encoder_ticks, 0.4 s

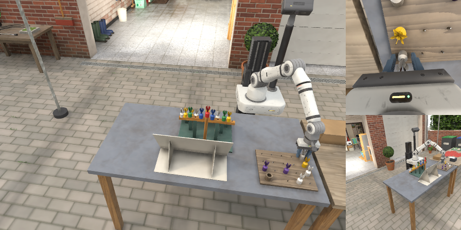R joints -18 45 84 0 51 20, 652 188 38, 0 0 -100, -4 -100 0, 42. Torso joints 422. Base. Camera 1704 -461 1126, -78 -10 -62, -12 99 -1
1848,2564,3002,2050,2628,2274,42,422,0,0,2048

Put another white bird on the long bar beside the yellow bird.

1848,2571,3006,2050,2615,2274,42,422,0,0,2048
